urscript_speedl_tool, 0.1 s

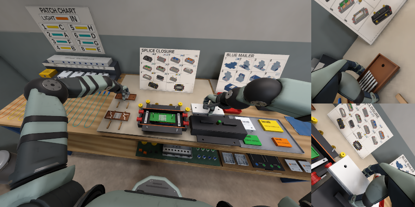R 259 412 322, 0 100 -1, 10 1 99, 53, tips 13 6 104, 20 72 105, 5 72 105, -8 36 47. L -222 547 552, 0 100 1, -11 1 -99, 53, tips 12 -3 104, 20 -69 105, 5 -69 105, -9 -34 50. Base. Head 6 49. Camera 583, 0 75 66, 100 0 0

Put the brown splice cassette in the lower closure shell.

speedl(in_tool([0.000, 0.000, 0.000, 0.00, 0.00, 0.00]), a=5) # right
rq_move(134) # right
set_thumb([0.000, 0.000, 0.000]) # right
set_index([0.000, 0.000, 0.000]) # right
set_middle([0.000, 0.000, 0.000]) # right
set_ring([0.000, 0.000, 0.000]) # right
speedl(in_tool([0.000, 0.000, 0.000, 0.00, 0.00, 0.00]), a=5) # left
rq_move(134) # left
set_thumb([0.000, 0.000, 0.000]) # left
set_index([0.000, 0.000, 0.000]) # left
set_middle([0.000, 0.000, 0.000]) # left
set_ring([0.000, -0.010, -0.016]) # left
set_base([0.000, 0.000, 0.00])
set_head([0.00, 0.00])
